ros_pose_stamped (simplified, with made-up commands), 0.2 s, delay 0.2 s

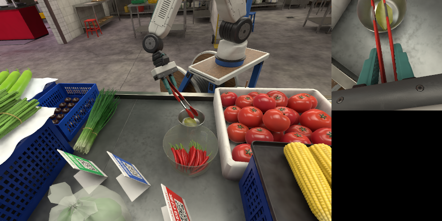R 290 -527 865, 58 0 -81, -1 -100 0, 23. Camera 795 -908 1277, -64 42 -64, 60 80 -7
pose: {position: {x: 0.2904, y: -0.5275, z: 0.8648}, orientation: {x: -0.952, y: 0.003, z: -0.306, w: 0.000}}
gripper: {position: 0.0233}

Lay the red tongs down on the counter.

pose: {position: {x: 0.2855, y: -0.5372, z: 0.8797}, orientation: {x: -0.952, y: 0.004, z: -0.307, w: 0.000}}
gripper: {position: 0.0231}
